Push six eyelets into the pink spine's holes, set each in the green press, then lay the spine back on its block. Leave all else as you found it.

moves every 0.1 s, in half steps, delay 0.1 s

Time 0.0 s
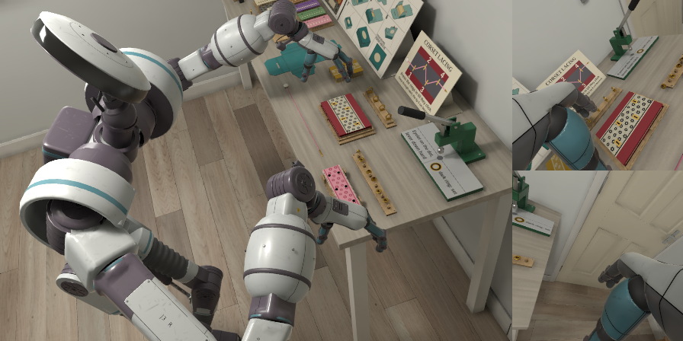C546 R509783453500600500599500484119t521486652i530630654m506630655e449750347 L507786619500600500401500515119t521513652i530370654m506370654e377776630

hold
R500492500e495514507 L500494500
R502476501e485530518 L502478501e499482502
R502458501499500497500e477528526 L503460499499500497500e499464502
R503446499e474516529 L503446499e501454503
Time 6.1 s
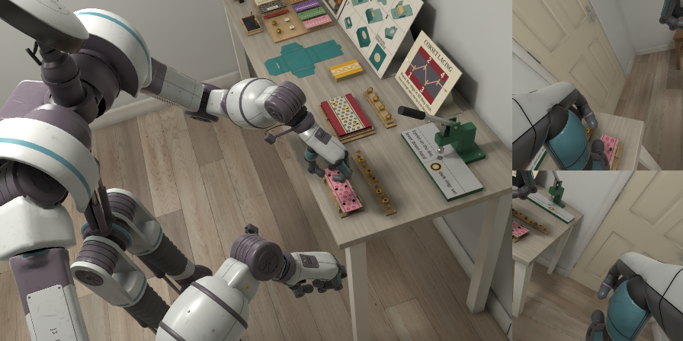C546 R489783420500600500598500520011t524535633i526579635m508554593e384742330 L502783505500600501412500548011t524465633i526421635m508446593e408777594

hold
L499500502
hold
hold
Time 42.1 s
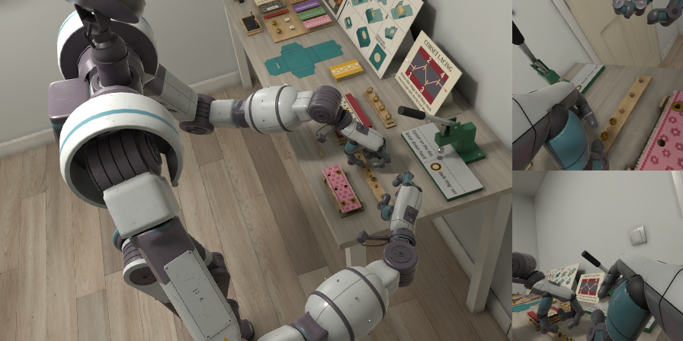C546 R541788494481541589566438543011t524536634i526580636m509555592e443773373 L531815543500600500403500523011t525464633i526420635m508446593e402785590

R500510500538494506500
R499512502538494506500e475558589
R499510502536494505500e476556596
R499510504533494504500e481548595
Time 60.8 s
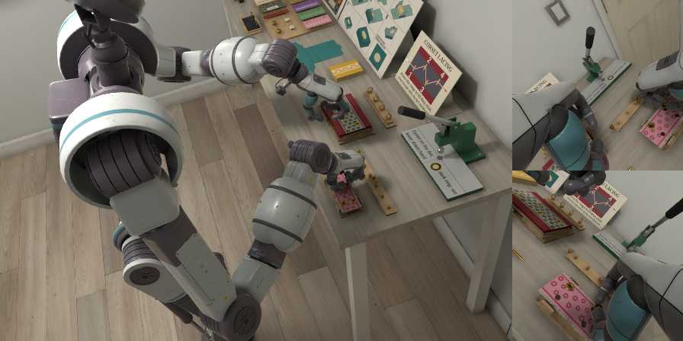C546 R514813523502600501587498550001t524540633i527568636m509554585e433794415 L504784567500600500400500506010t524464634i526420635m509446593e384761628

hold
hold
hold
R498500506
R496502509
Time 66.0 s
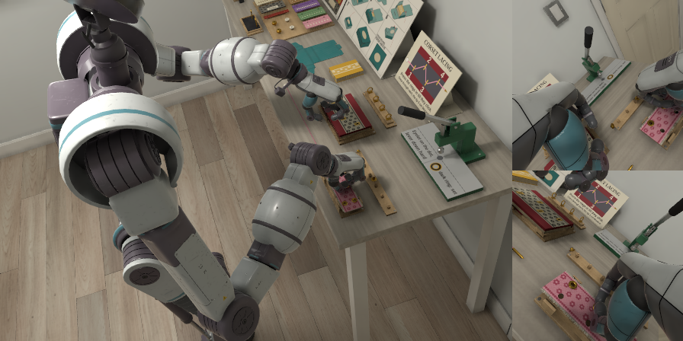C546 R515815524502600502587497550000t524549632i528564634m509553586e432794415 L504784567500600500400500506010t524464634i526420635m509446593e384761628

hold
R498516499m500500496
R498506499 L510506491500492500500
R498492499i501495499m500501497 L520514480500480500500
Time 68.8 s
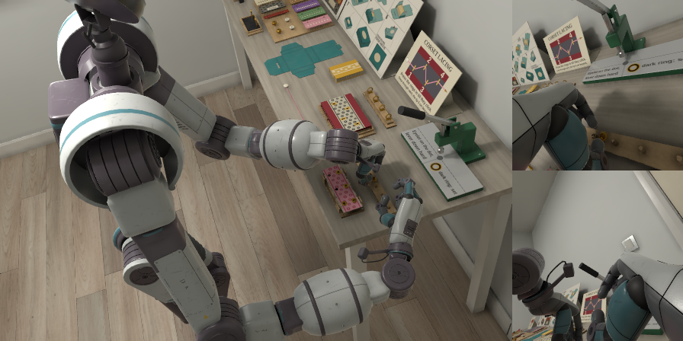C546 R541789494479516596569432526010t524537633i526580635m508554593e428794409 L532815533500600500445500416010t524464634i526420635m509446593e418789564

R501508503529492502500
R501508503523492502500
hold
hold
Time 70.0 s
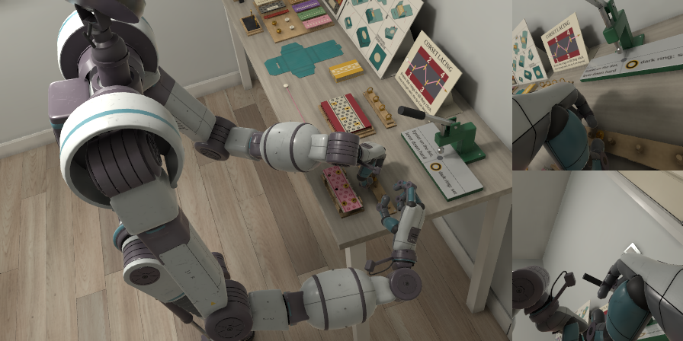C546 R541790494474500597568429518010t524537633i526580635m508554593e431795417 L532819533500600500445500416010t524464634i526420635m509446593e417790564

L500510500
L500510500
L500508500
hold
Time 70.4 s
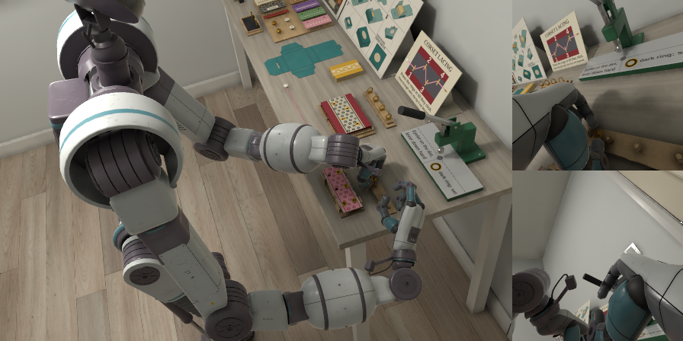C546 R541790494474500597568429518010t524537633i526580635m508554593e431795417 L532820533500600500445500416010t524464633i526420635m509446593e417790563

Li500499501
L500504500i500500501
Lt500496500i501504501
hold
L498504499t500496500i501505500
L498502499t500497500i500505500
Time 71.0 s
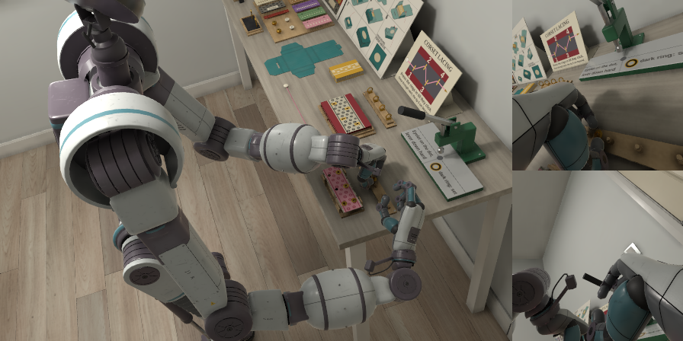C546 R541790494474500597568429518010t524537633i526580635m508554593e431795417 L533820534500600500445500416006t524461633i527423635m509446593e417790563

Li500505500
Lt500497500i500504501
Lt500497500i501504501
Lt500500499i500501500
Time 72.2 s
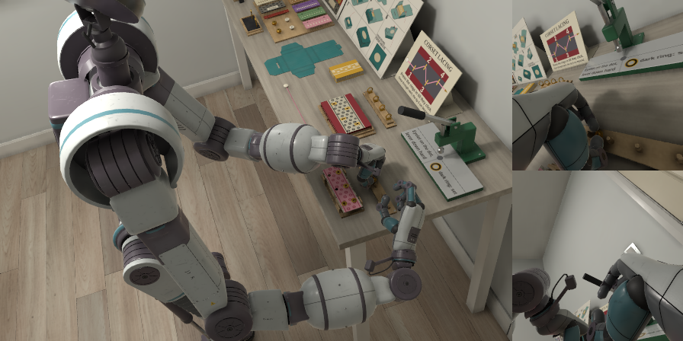C546 R541790494474500597568429518010t524537633i526580635m508554593e431795417 L532820534500600500445500416001t525458633i527428635m509446585e417790563

L500500500m500500496
L500486500
L500468500t500495498i501504498m500499497
L499444497498500499500t500497499i501503499
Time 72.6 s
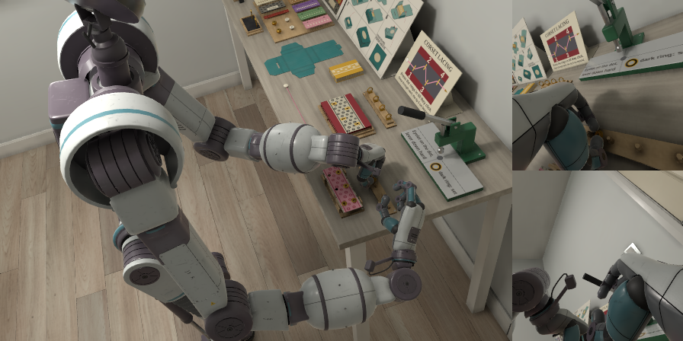C546 R541790494474500597568429518010t524537633i526580635m508554593e431795417 L532818533500600500445500416001t525458633i527428635m509446581e417790563

L497428497494500498500t499498499i500502499m500499500
L492428493484500496500t500498499i500503499m500500502e506496502
L486438486474498494500t500497499
L483448483466498494500i501504498
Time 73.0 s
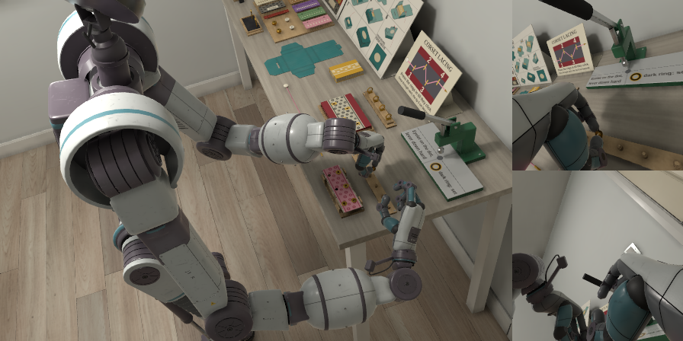C546 R541790494474500597568429518010t524537633i526580635m508554593e431795417 L532806532502600495445497417001t524458633i527428635m509445580e419789563

L482454480464498493500m500499499e477510498
L480456480462498492500i500503499e480504518
R500500500 L480454480462498492500m500500501e482500530
L480460484462500492500e480500531
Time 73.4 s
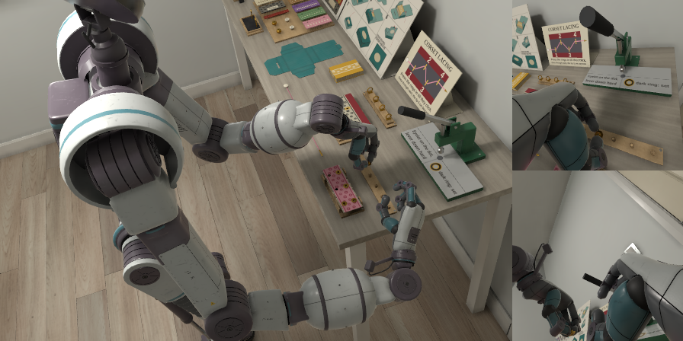C546 R541790494474500597568429518010t524537633i526580635m508554593e431795417 L527794526509594467445477420001t524458634i527428635m509444581e413791565

L484466485462500492500i501504498m500500501e475500531
L488480491462498492500t501496498m500500498e468502535
L494490498462498492500t501495497i501505497e457506522
L496504505462498492500m500500498e447514503
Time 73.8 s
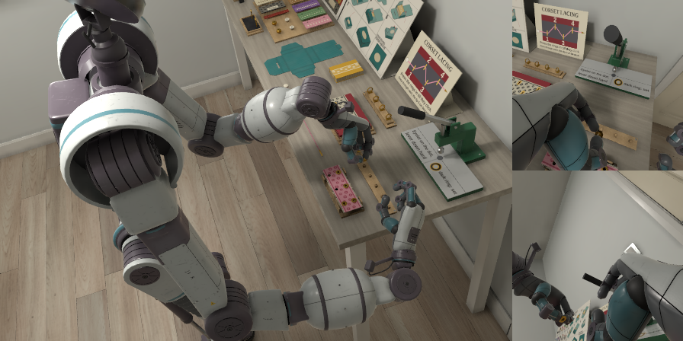C546 R541790494474500597568429518010t524537633i526580635m508554593e431795417 L525787522515581443444460428001t525458634i527428636m509445581e407791571

L498506506463498490500
L498510506463498490500m500499499
L499506504461498490500
L498508506461498490500
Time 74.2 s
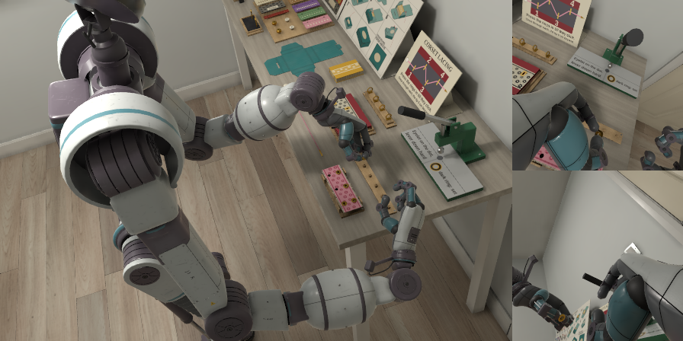C546 R541790494474500597568429518010t524537633i526580635m508554593e431795417 L525788522520562424441446440001t525458633i527428635m509444579e395795568

L498510506463498490500e449508500
L498510506463496490500e453500523
L499510504462496492500e456502515
L499510504462498492500e459506491
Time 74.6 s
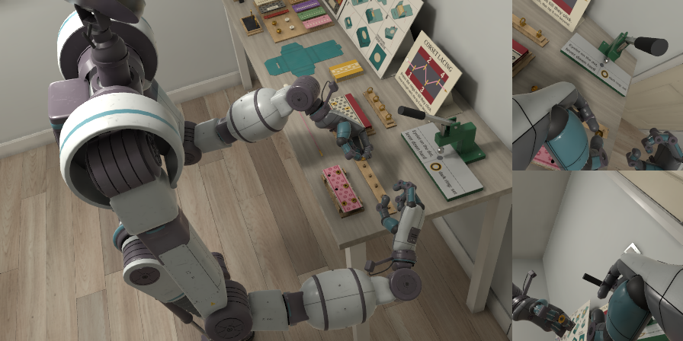C546 R541790494474500597568429518010t524537633i526580635m508554593e431795417 L524788523525538411438436455001t525458633i527428635m509444579e386796570

L499510502463498490500
L499508502465498491500
L499512502467498492500
L499508502475498493500t499496498e478504485
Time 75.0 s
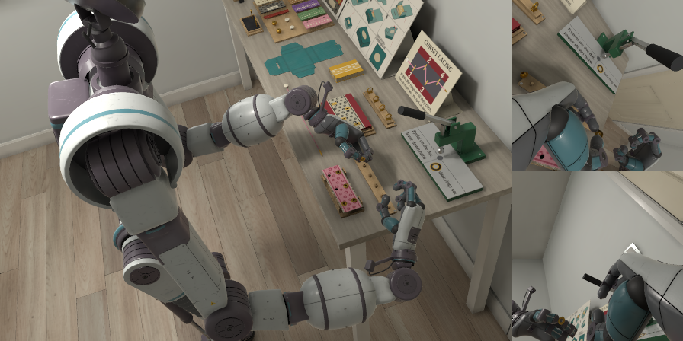C546 R541790494474500597568429518010t524537633i526580635m508554593e431795417 L524789523527515405435430471001t525458633i527428635m509444579e380797566

L499504502482498495500t499495498e484500502
L500502500490498498500t499497499i501504498
Lt500498499i501503498m500501501
Lm500501503
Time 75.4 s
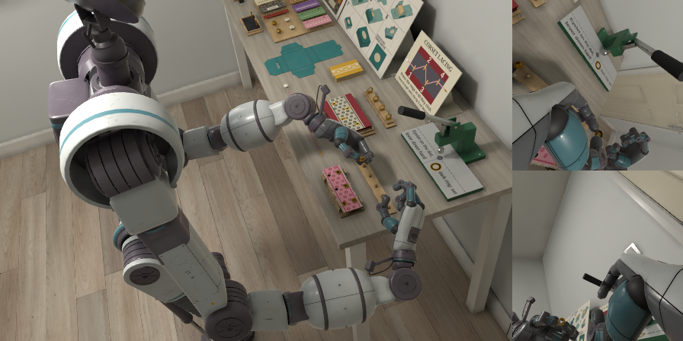C546 R541790494474500597568429518010t524537633i526580635m508554593e431795417 L524789523528500404432429480002t524458633i527429635m509444579e377797565

hold
R499500502 Li500502499m500500503
R492498516t500499500i499501500
R480496535
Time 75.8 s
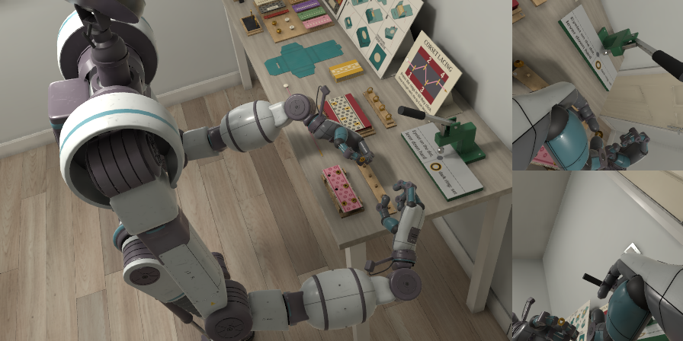C546 R541790494474500597568429518010t524537633i526580635m508554593e430795418 L525789523528500404432429480001t524459633i527429635m509445583e377797565

R468494556t500499500i500501500
R460492572e473508515
R458490576e477504498
R460492570e480504501
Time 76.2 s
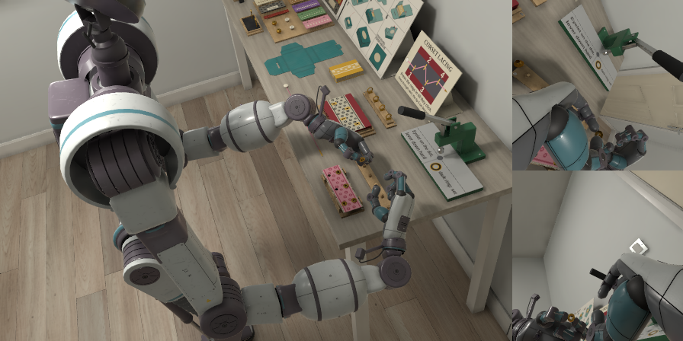C546 R534788507474500597568429519012t524535633i526581635m508555593e425797420 L524789523528500404432429480001t524459633i527429635m509445583e377797565

R468496556e480506514
R475496542e485506518
R486496525
hold
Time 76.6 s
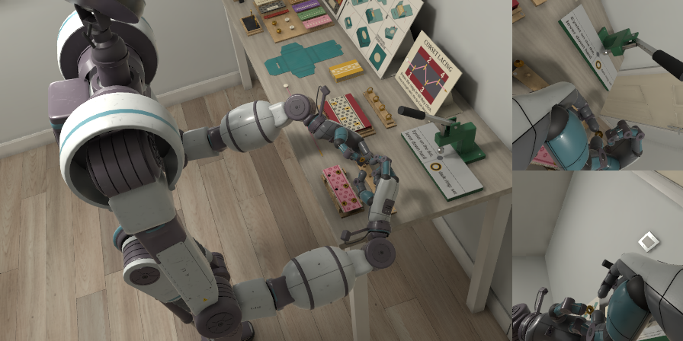C546 R528787518474500597568429519012t524535633i526581635m508555593e421798423 L524789523528500404432429480001t524459633i527429635m509445583e377797565

L500500500
hold
hold
R500498506
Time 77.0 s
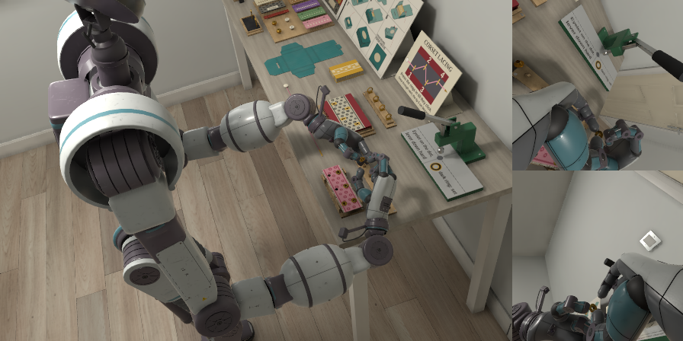C546 R527787519474500597568429518012t524535633i526581635m508555593e421798423 L525789523528500404432429480001t524459633i527429635m509445583e377797565

R499494513
R498494516
R496496516
R497498514
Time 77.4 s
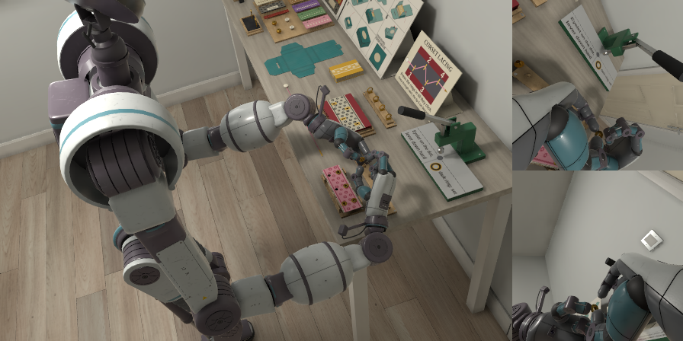C546 R527786521474500597568429518012t524535633i526581635m508555593e422798424 L524789523528500404432429480001t524459633i527429635m509445583e377797565

R498500512
hold
R499500502
Rt500501500i500499500
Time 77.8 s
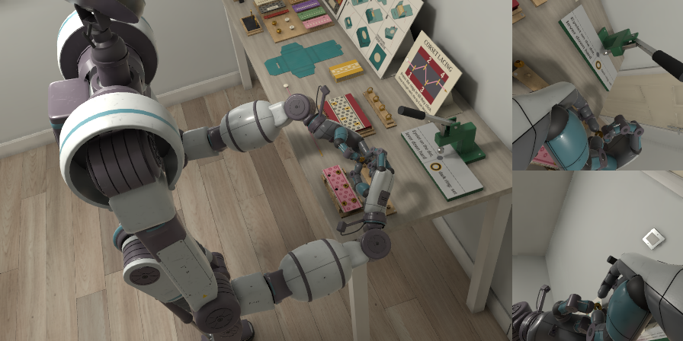C546 R527786523474500597568429518012t524535633i526581635m508555593e421798425 L524789523528500404432429480001t524459633i527429635m509445583e377797565

Rt500505500i500495500
hold
Ri500495500
Rt500497500i501495500
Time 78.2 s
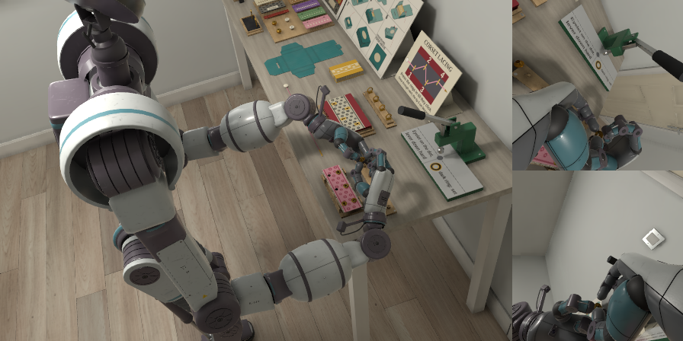C546 R527786523474500597568429518006t524539634i526576636m508555593e421798425 L524789523528500404432429480001t524459633i527429635m509445583e377797565

Ri501495500
Ri501495500
Ri500495500
Ri500495500
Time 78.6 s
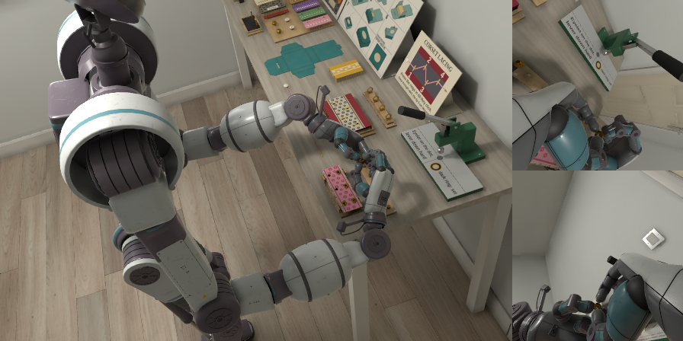C546 R527786523474500597568429518006t524536633i527570636m508555593e421798425 L524789523528500404432429480001t524459633i527429635m509445583e377797565

Ri500498500
Rt500503499i500498498m500500499
Rt501505499i501497498m500500496
Ri501497498
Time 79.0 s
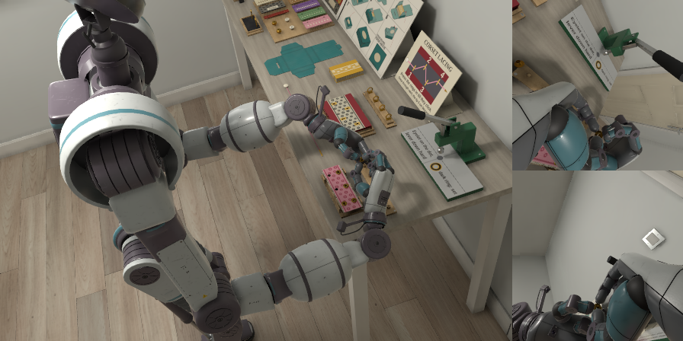C546 R527786523474500597568429518003t524538633i527569636m508555591e421798425 L524789523528500404432429480001t524459633i527429635m509445583e377797565

Rt501505499i501495498m500500496
Rt500506498i501494497m501500496 Lt501497499
Ri501493497m501500496 Lt501496499i501503499m500500499
Rt500506498m500500496 Lt501497499i501502499
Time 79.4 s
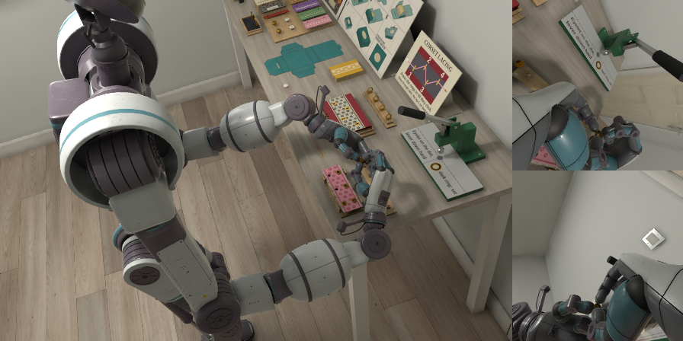C546 R527786523474500597568429518003t524539633i527569636m509555586e421798425 L524789523528500404432429480001t524459633i527429635m509445583e377797565

Rm500500496
Rm500500496 Li500503498
hold
Rm500501497 Lt500499500i500501500
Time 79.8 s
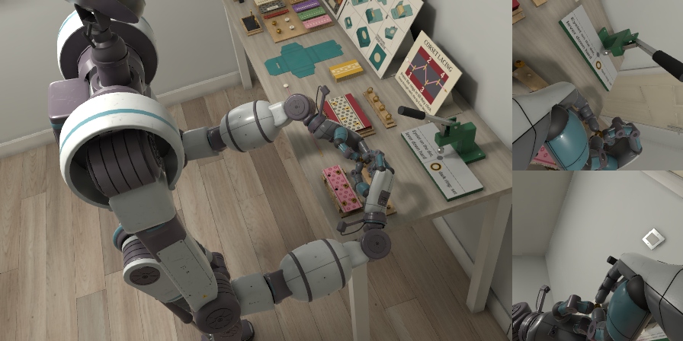C546 R527786523474500597568429518003t524539634i527569636m509555581e421798425 L524789523528500404432429480001t524459633i527429635m509445582e377797565

Lt500501500i501500500
Li500499500
hold
Lt500502500i500498500
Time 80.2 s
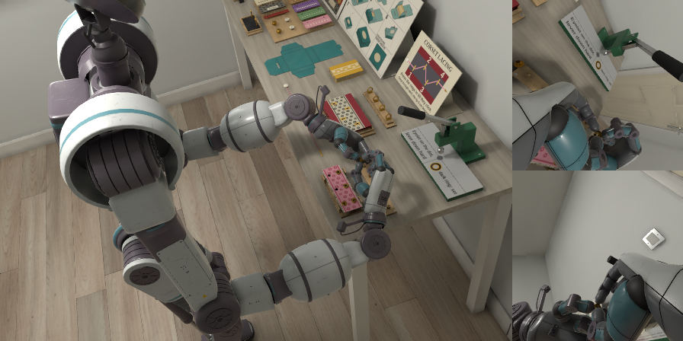C546 R527786523474500597568429518003t524539634i527569636m509556579e421798425 L524789523528500404432429480002t524460634i527428635m509445582e377797565

Lt500503500i500497500
Lt500506500i499493500m500500503
Lt500503500m500501506
Lm500500507
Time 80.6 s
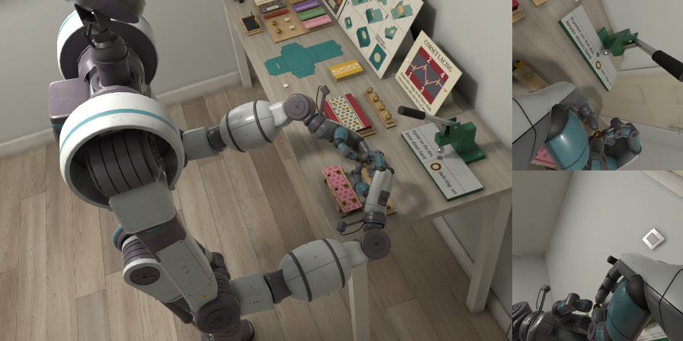C546 R527786523474500597568429518003t524539634i527569636m509556579e421798425 L524789523528500404432429480010t524464633i527422635m509445585e377797565

Lm500500506
Lm500500504
Lm500500503
hold
hold
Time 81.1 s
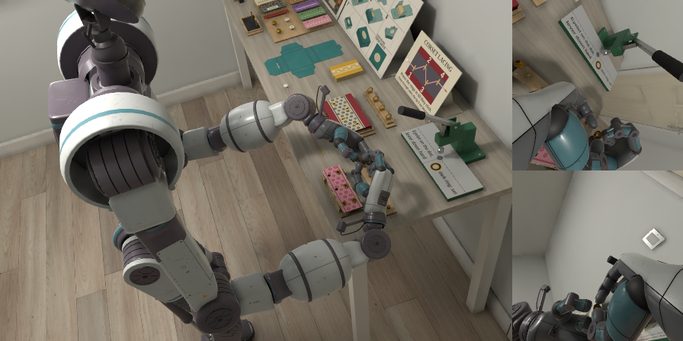C546 R527786523474500597568429518003t524539634i527569636m509556579e421798425 L524789523528500404432429480010t524464634i526420635m509445592e377797565

R503500486 L491500529
R504500472498500499500 L484500554503502499500
R497500473487504499500t501507497e499492442 L482498559510506495500
R486500486477506500500e490488419 L483496549519512494500
